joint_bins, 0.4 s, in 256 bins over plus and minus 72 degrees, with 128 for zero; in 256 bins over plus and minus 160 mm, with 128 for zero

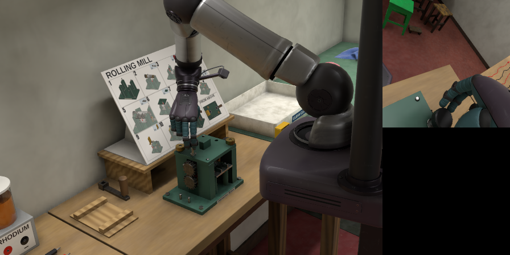R joints -7 59 -46 91 -123 -89 8, 454 -102 186, 0 0 -100, -37 93 0, 39, tips 15 20 124, 24 74 126, 6 74 125, -10 40 66, -22 39 59. Torso joints 859. Camera -195 950 798, 48 -77 -42, -86 -50 -6

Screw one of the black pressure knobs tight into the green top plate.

119 130 130 121 101 129 95 103 128 128 128 128 128 128 128 128 128 128 128 128 128 128 128 128
